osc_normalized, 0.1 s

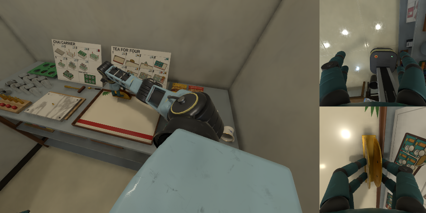R 574 -524 849, 5 -25 -97, 16 -95 26, 20, tips 19 -18 130, 19 17 130, -19 17 130, -19 -19 131. L 454 175 898, 0 0 -100, 0 -100 0, 112, tips 19 66 131, 19 -66 131, -19 -66 131, -19 66 131. Base. Head -67 49. Camera 86 -73 1400, 26 -60 -75, -92 -40 0

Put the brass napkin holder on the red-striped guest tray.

[-0.006, -0.002, -0.005, 0.000, 0.000, 0.000, 0.92, 0.000, -0.018, 0.015, 0.000, 0.029, 0.019, 0.000, 0.030, 0.020, 0.000, -0.028, 0.014, 0.000, 0.000, 0.000, 0.000, 0.000, 0.000, -1.00, 0.000, 0.000, 0.000, 0.000, 0.000, 0.000, 0.000, 0.000, 0.000, 0.000, 0.000, 0.000, 0.000, 0.000, 0.000, 0.000, 0.000]
